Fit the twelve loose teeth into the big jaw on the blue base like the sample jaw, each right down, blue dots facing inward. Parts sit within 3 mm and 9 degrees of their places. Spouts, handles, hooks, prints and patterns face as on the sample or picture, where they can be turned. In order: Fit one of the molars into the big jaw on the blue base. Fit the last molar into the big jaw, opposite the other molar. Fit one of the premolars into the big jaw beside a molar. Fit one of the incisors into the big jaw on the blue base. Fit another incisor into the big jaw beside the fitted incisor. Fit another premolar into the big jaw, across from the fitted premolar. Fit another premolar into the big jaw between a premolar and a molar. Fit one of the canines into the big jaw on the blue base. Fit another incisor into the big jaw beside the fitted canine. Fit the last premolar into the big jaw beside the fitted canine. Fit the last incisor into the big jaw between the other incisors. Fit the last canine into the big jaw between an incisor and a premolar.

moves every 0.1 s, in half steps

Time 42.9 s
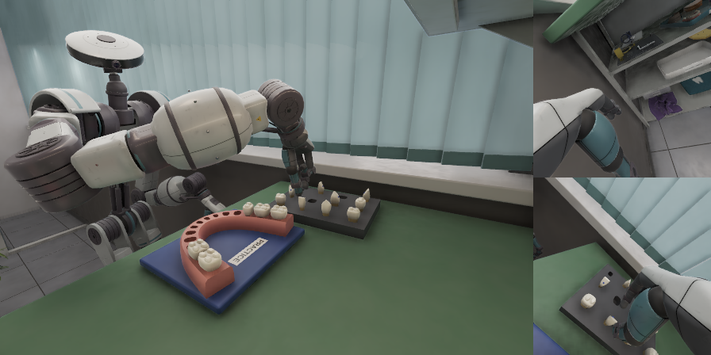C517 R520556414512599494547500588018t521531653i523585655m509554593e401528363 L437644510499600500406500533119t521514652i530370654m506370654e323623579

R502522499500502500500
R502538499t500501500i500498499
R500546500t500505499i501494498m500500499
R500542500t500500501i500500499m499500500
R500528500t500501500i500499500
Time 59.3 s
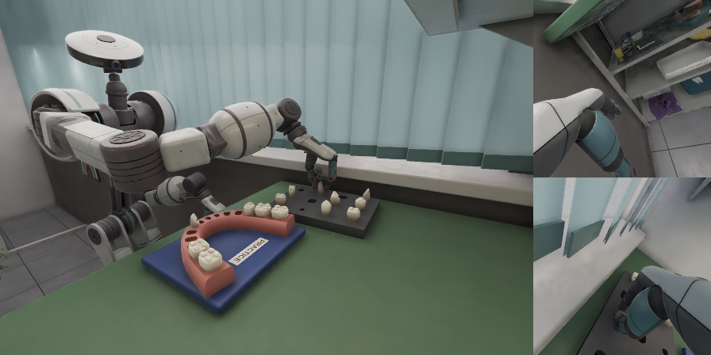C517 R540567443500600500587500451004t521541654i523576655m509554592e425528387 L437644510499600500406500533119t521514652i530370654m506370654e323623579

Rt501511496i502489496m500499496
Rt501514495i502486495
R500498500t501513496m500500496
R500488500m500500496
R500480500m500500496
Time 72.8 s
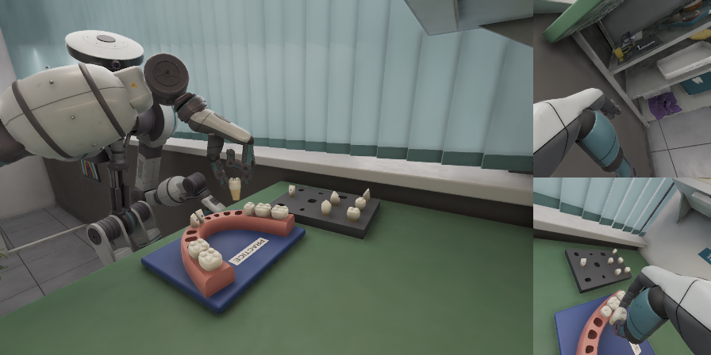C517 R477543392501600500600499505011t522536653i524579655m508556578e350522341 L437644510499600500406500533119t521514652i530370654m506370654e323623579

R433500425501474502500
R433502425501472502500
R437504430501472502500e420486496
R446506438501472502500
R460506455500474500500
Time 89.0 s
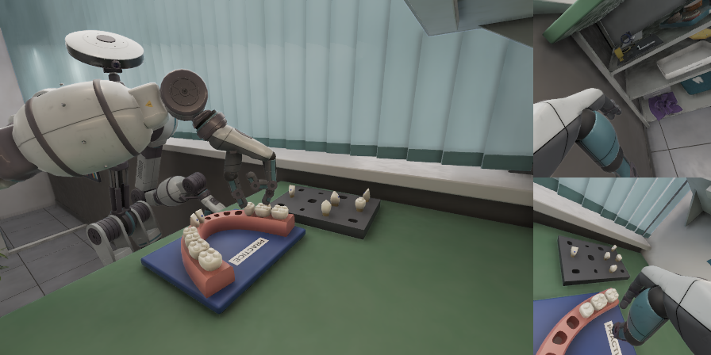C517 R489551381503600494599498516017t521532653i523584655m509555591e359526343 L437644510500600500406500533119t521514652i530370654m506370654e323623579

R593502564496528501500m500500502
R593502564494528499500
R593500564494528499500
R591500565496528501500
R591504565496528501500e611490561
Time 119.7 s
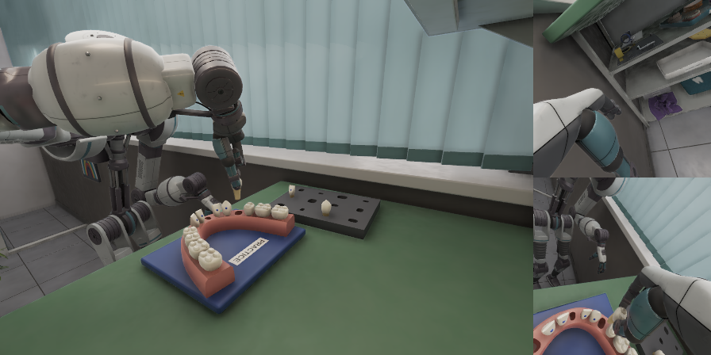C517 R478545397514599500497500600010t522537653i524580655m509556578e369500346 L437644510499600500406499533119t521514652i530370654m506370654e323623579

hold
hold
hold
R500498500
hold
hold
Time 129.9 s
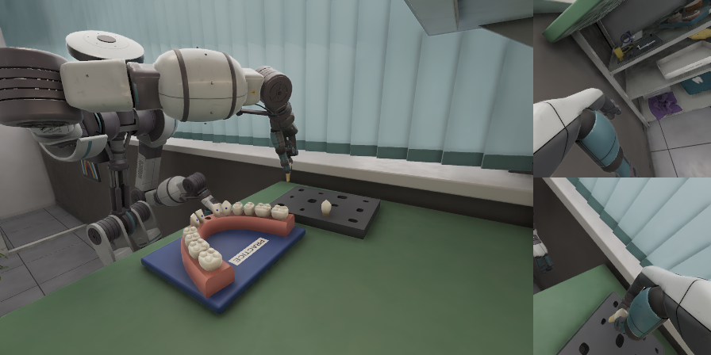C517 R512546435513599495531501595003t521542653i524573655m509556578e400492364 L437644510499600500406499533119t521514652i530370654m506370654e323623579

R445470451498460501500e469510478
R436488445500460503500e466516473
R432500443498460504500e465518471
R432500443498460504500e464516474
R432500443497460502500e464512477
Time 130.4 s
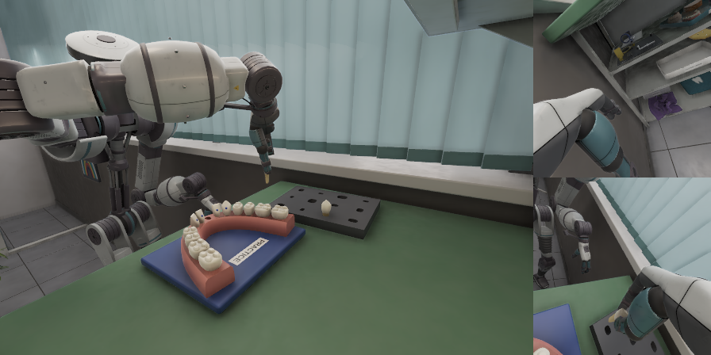C517 R495543421514599498496502600003t521542653i524573655m509556578e391496357 L437644510499600500406500533119t521514652i530370654m506370654e323623579

R432498443498460501500e462508478
R432504443498460504500e466510480
R432504443498460504500e467510482
R433502442497460502500e466508483
R433500442497460502500e466504483
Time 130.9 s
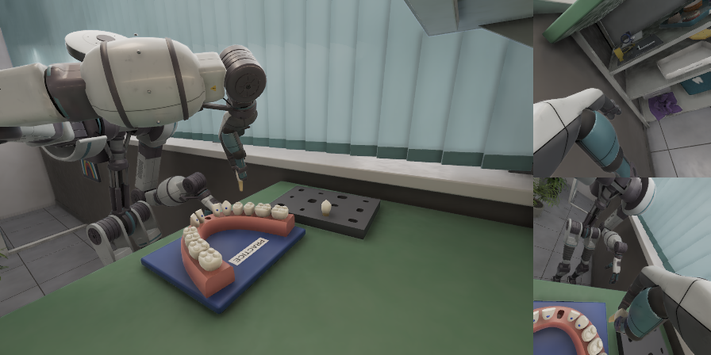C517 R477543406515599502461504592003t521542653i524573655m509556578e381498351 L437644510499600500406500533119t521514652i530370654m506370654e323623579

R432502443497460502500e466504483
R433504445497460502500e464506484
R438500448498460501500e466504487
R446504453498462501500e473504490
R460512465497464502500e485506493
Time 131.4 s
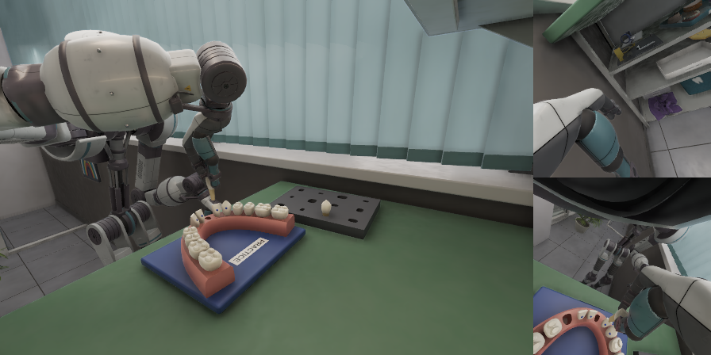C517 R463544394515599506434506575003t521542653i524573655m509556578e371499347 L437644510499600500406500533119t521514652i530370654m506370654e323623579

R474510477497468502500e499502498
R487506489498480501500
R498502497498492501500t502514496i502487496
hold
hold
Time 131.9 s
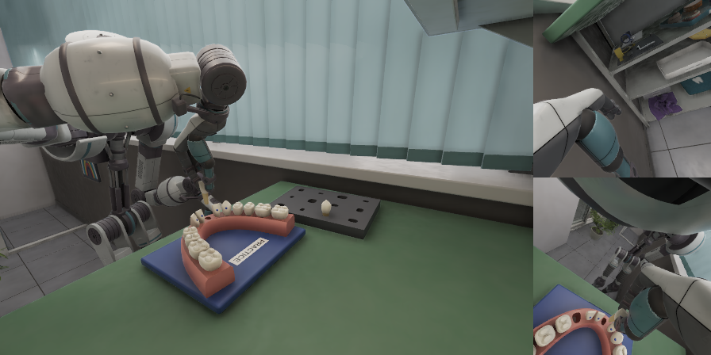C517 R459545391513599506423506564003t521542653i524574655m509556578e371500347 L437644510499600500406500533119t521514652i530370654m506370654e323623579

R500522500509504506500
R502542499517506513500
R503548498514504509500
R504536499
R500526500
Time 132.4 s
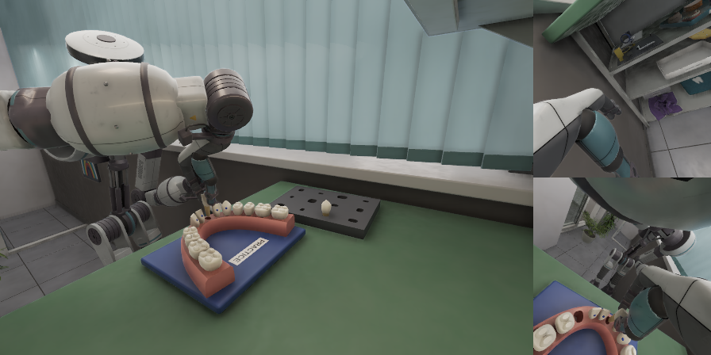C517 R460554391508599515425497566003t521542653i524574655m509556578e372505347 L437644509499600500406499533119t521514652i530370654m506370654e323623579

R498524501
R498520501e500502500
R500520500
R502520499
R500524500500502500500
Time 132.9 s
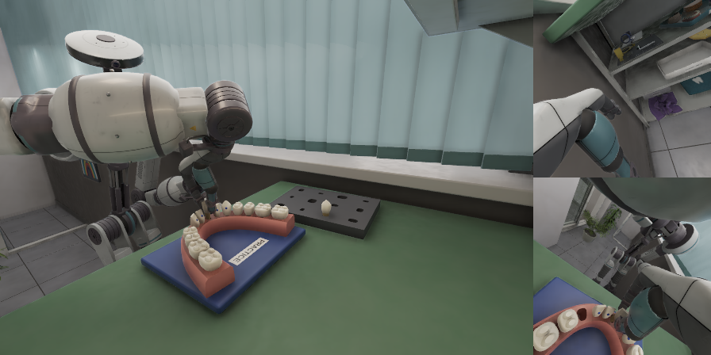C517 R459558391509599514425497566003t521542653i524574655m509556578e372506347 L437644510499600500406500533119t521514652i530370654m506370654e323623579

R500528500
R500528497500502500500
R500528497
R500528500
R500520500
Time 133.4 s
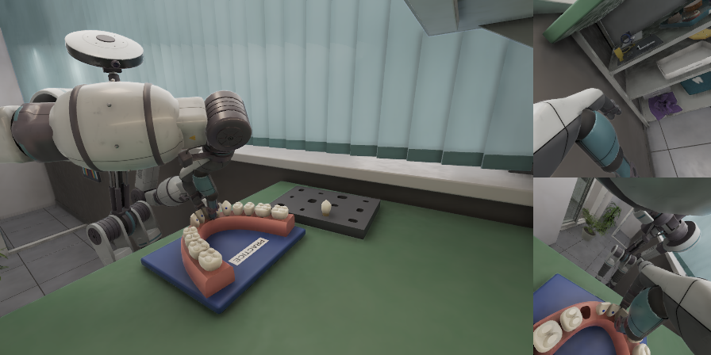C517 R459562391509599514426497567003t521542653i524573655m509556578e371508346 L437644510499600500406500533119t521514652i530370654m506370654e323623579

hold
hold
hold
R502514499t502511497i502490497
R502508499t501504499i501497499
R502504499t500499500i500500499
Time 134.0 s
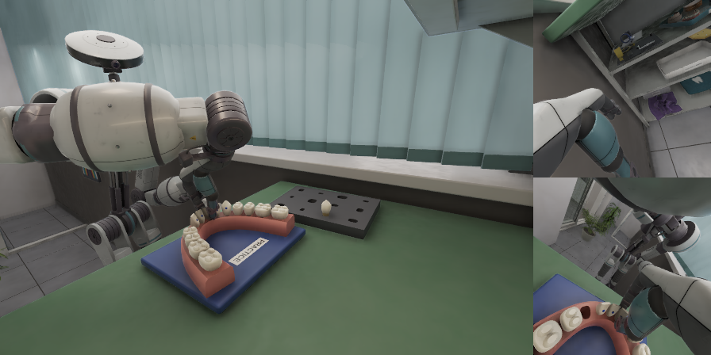C517 R459562391509599514426497567003t521542653i524574655m509556578e372509346 L437644510499600500406499533119t521514652i530370654m506370654e322623579

R500498500i499500500e500492500
R500492500t500499500i499500500e500488500
R500482500t500499500i500501500
R500464500t500497500i500502500
R500450500500502500500t500494500i499506500m500498503
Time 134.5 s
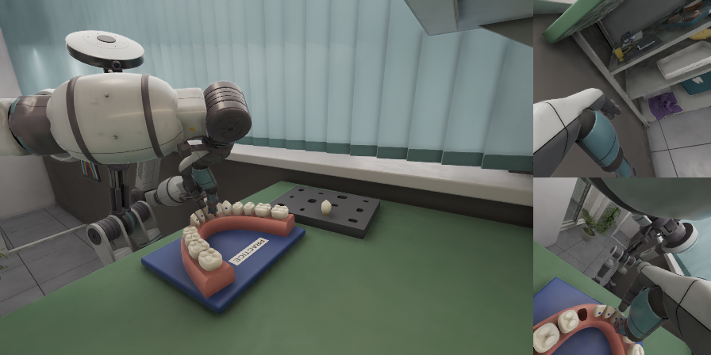C517 R459558391509599514426497567006t520540653i524576655m509556578e371507346 L437644510500600500406500533119t521514652i530370654m506370654e323623579

R508460501500512500500t501494500m500499505
R518480504500522500500m500499510
R537492507498530501500i500502500e511490505
R556494509498536501500m500500504e521490509
R574496513500538500500m500500503e533492515
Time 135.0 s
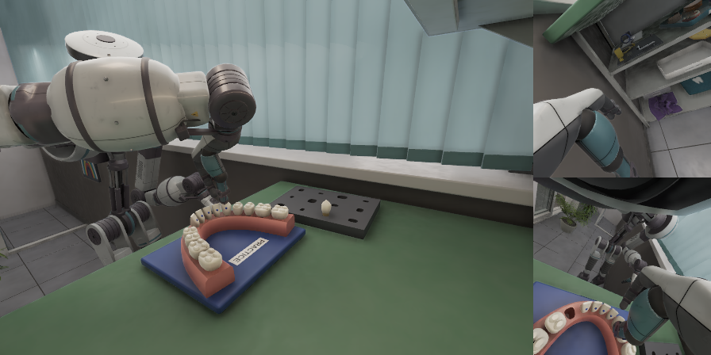C517 R467552392511599511441497581014t521534653i523582655m509554588e374504347 L437644510500600500406500533119t521514652i530370654m506370654e323623579

R585500515499540498500m500500503e540496518
R589500517499540498500e547496520
R589502517499540498500m500500503e544498520
R589500517499540498500e544496523
R591502516499540498500m500500502e545496524
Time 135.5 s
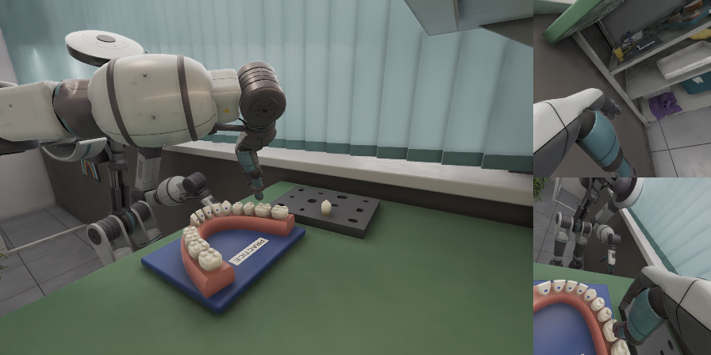C517 R489551397513599506474498596014t521534653i523582655m509554592e386502353 L437644510500600500406500533119t521514652i530370654m506370654e323623579

R591502516499538498500e543496526
R588504516499538498500e543496526
R589500517498540497500e543494528
R591500516498540497500e544492530
R591502516499540498500e546492533
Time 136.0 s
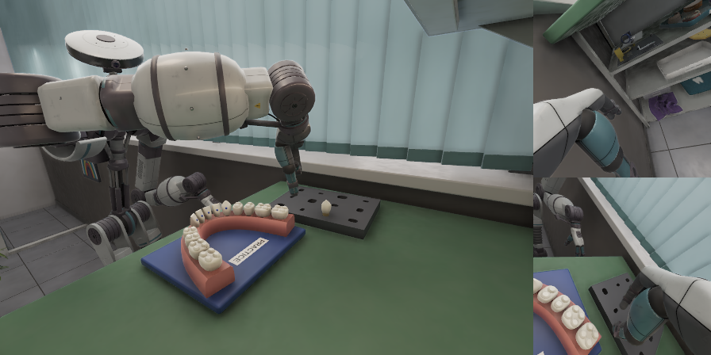C517 R515551401513599500512499599014t521534653i523582655m509554593e399500361 L437644510499600500406500533119t521514652i530370654m506370654e323623579

R588506516499540498500e547494535
R583504516498538497500e541494532
R574510513498538497500e534494530
R553526509499536498500e522500516
R535520504499532498500
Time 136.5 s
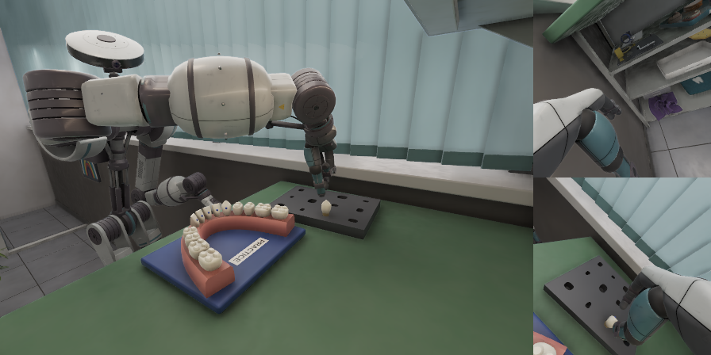C517 R534554404511599494544500590014t521534653i523582655m509554593e409499370 L437644510499600500406500533119t521514652i530370654m506370654e323623579

R516516501499520498500
hold
R500500500
hold
hold
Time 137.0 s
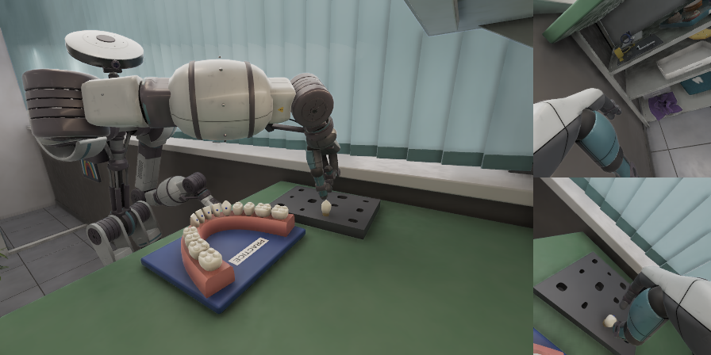C517 R535556404512599493550500587014t521534653i523582655m509554593e409499370 L437644510499600500406500533119t521514652i530370654m506370654e323623579

hold
R502510499
R503522498499502498500
R503540498
R502546499
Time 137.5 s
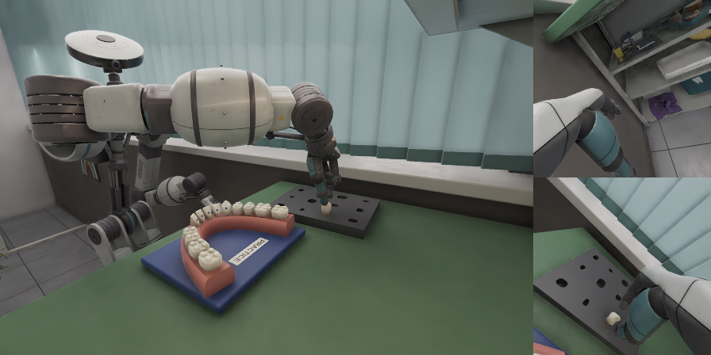C517 R535561404512599493550500586014t521534653i523582655m509554593e409501369 L437644510499600500406500533119t521514652i530370654m506370654e323623579

R500542500
R500528500e500508500
R500514500
hold
hold
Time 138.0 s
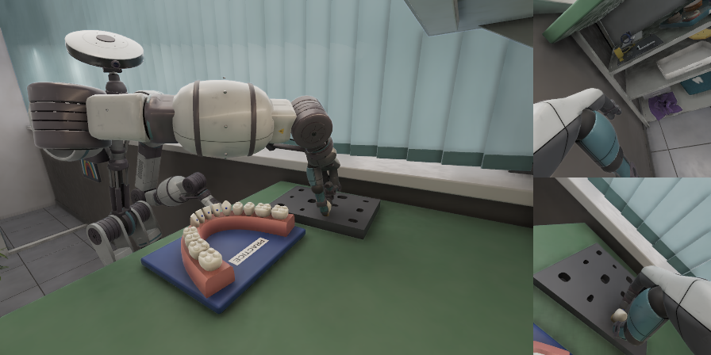C517 R536566404512599493550500586014t521534653i523582655m509554593e409504369 L437644510499600500406500533119t521514652i530370654m506370654e323623579

hold
R500500500t500501500i500498500
Rt500504500i500495500
hold
Ri500495500
Rt500503500
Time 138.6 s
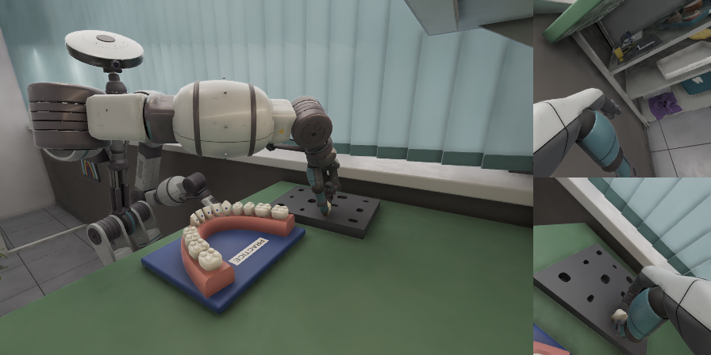C517 R535566404512599493550500586009t521537653i523578655m509554593e409504369 L437644510499600500406500533119t521514652i530370654m506370654e323623579

Rt500502500i500496499
Rt501508498i502491497m500500497
Rt501514496i502485495m500499496
R500498500
R500486500t501515496i502485496m500500496
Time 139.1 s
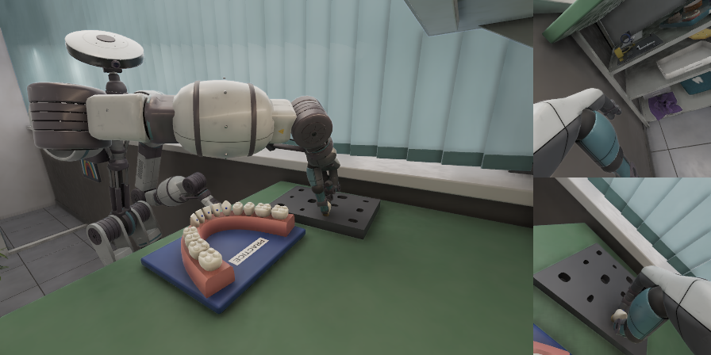C517 R536566404512599493550500586006t521538653i524576655m509553589e409504369 L437644510499600500406499533119t521514652i530370654m506370654e323623579

R500472500m500500496
R500452500m500500496
R497440500500502500500m500500496e497468500
R490432497500508500500e485458493
R480436492500514500500m500500496e470458482
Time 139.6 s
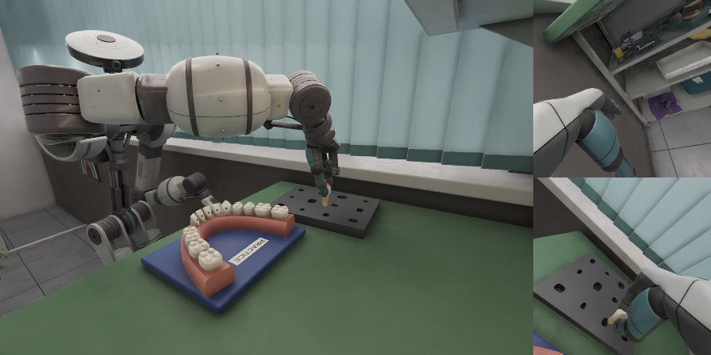C517 R534552404512599492553500585006t521539653i524576655m509554583e408498369 L437644510499600500406499533119t521514652i530370654m506370654e323623579

R459440485502520499500e448456466
R438452476503524500500t502514496m500500497
R419466470502526499500
R408482465502526499500m500501498
R404496466502524499500e395478447
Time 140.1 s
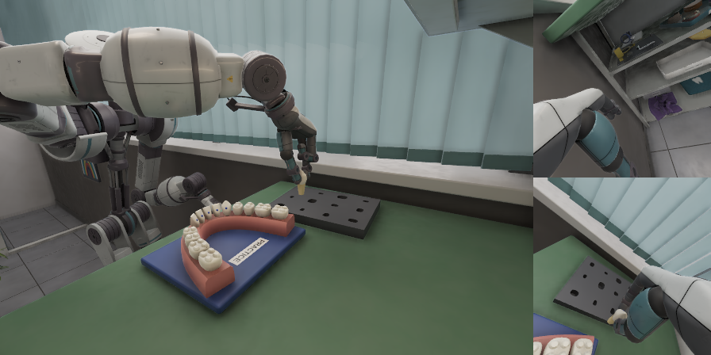C517 R515543397511599491571499571006t521539653i524576655m509554580e388488357 L437644510499600500406499533119t521514652i530370654m506370654e323623579

R404500466501524502500
R405498467501526502500
R405502465503526500500
R405498465502524499500e395500467
R403498464500524500500e394500473
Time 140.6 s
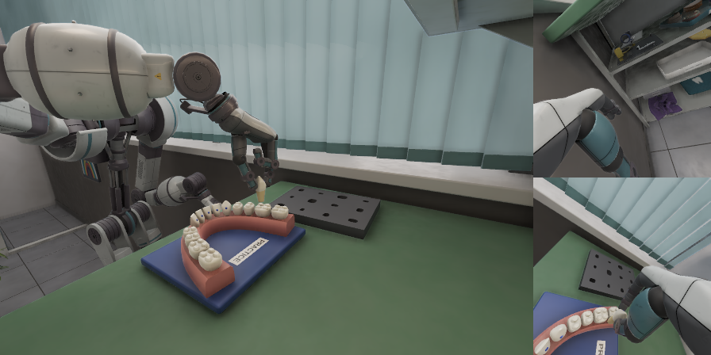C517 R493543389510599489584498555006t521539653i524576655m509555579e360486346 L437644510499600500406499533119t521514652i530370654m506370654e323623579

R404498466500524500500e395506477
R405500465500526500500e397516481
R407500466501526502500e399526484
R407502466501526502500e400530488
R412500467500524500500
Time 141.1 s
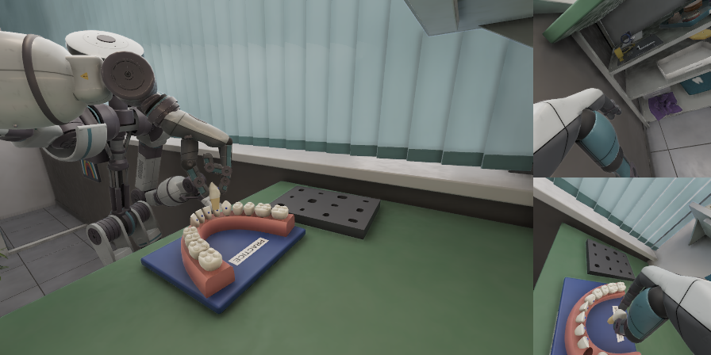C517 R468543380508599488594497534006t522539653i524576655m509555579e332491341 L437644510499600500406500533119t521514652i530370654m506370654e323623579

R421504473500524500500
R442508481500524500500
R465508489500520500500
R486506495501512502500
R499502498
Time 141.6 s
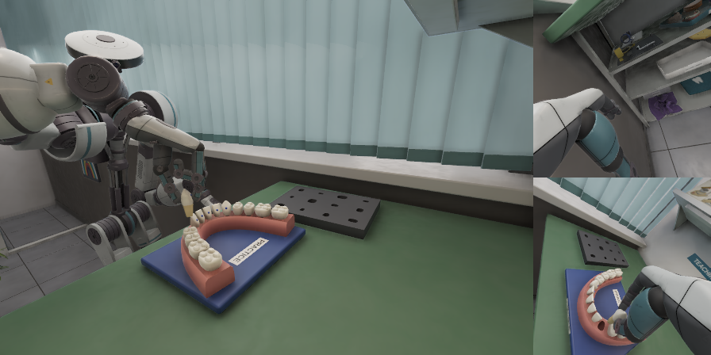C517 R454545375507599487599496516006t522539653i524576655m509555579e318498340 L437644510499600500406500533119t521514652i530370654m506370654e323623579

hold
hold
R496518498498498497500
R494538499498498494500
R494544499
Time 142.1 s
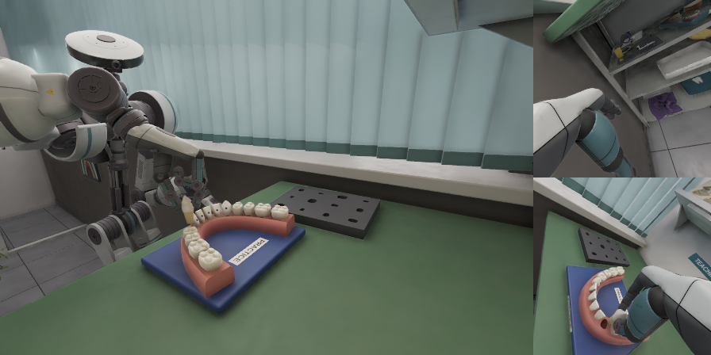C517 R454550375508599487598494516006t522539653i524576655m509555579e316500340 L437644510499600500406499533119t521514652i530370654m506370654e323623579

R499536498
R500530500
R501526502
R500522500
R500522500500502500500
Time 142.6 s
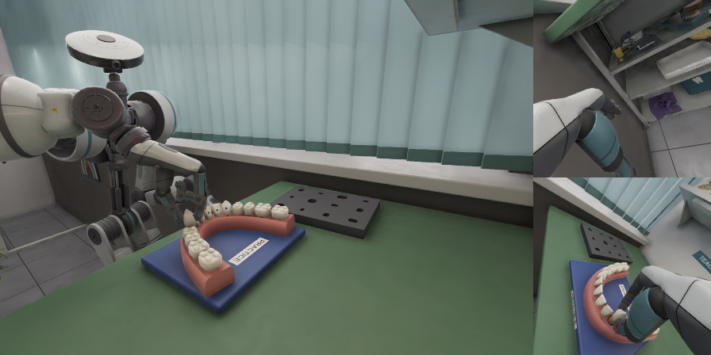C517 R454557375508599487598494516006t522539653i524576655m509555579e316502340 L437644510499600500406500533119t521514652i530370654m506370654e323623579

R500522500
R500522500499504498500
R500526500e500498500
R499528498500502500500
R499528498
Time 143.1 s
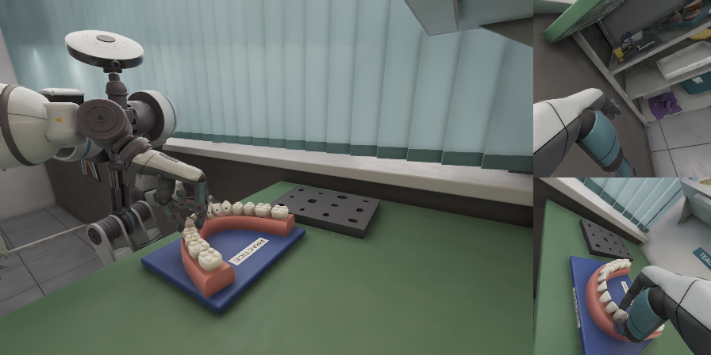C517 R454562375509599486599493514006t521539653i524576655m509555579e316502340 L437644510499600500406500533119t521514652i530370654m506370654e323623579

R499528498
R499524498
hold
hold
hold
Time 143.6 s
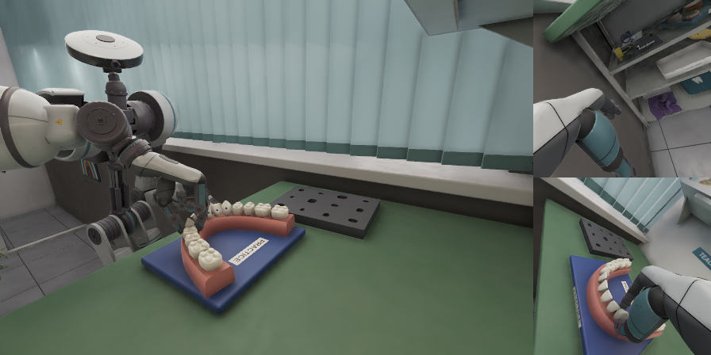C517 R454562375510599486599492514006t520540652i523577655m509555579e316503340 L437644510499600500406499533119t521514652i530370654m506370654e322623579

R499514498t502510497i502488496m500501500
R499506498t501503499i501496499
R500502497t500499500i500500501m500499500
R502498499i500501500m500499500
R500490500t500499500
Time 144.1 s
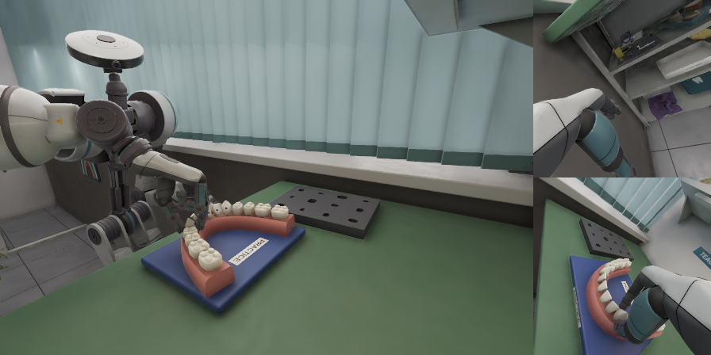C517 R454562375509599486599493514008t520538652i523578656m509555579e316503340 L437644510499600500406499533119t521514652i530370654m506370654e323623579

R499482498i500501499
R500462500t500497500i500503500
R502448499t500493501i499508500m500500502
R501440492502500503500t501489501i499510500m500500507
R500440480505498504500t501489501i499510500m500501509
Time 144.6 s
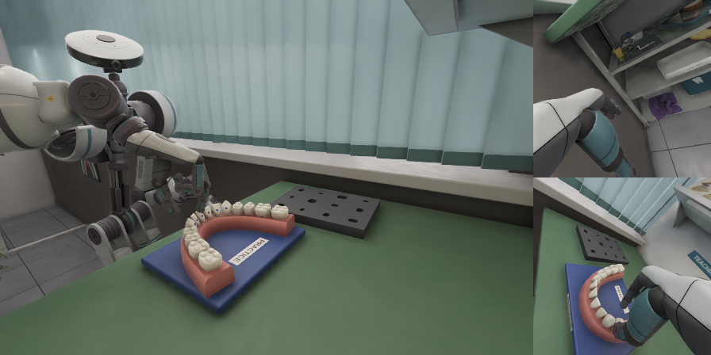C517 R454550374508599487599494514020t521530653i523587655m509554583e316501340 L437644510500600500406500533119t521514652i530370654m506370654e323623579

R502440459506498505500m500500508e498484501
R504442438509498506500t500497500m500500507e501486502
R504456420509498506500e501488502
R503476412507496507500m500500503
R503492412507496507500
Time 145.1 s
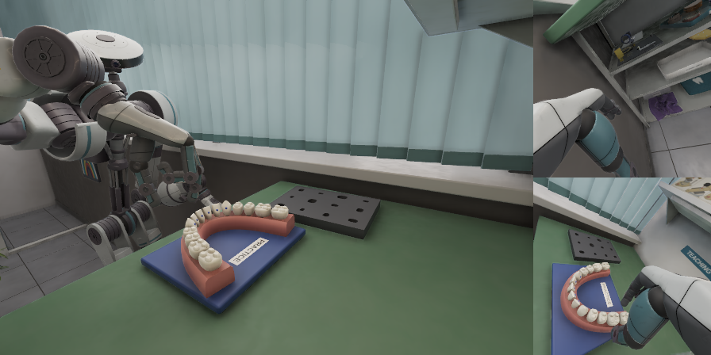C517 R454538358504600494599497516027t521525653i522591655m509554592e316498341 L437643510500600500406500533119t521514652i530370654m506370654e323623579

R504502420507498507500m500500501
R505500442506498505500
R504500465505498504500
R501500484
R499500496
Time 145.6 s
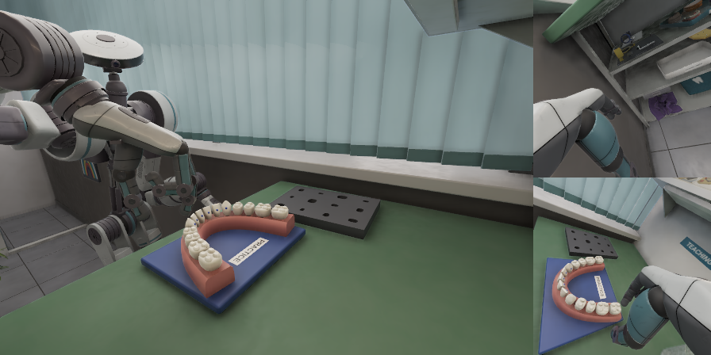C517 R455539345500600500598500518027t521525653i522591655m509554592e318498340 L437644510499600500406500533119t521514652i530370654m506370654e323623579

hold
hold
hold
hold
hold
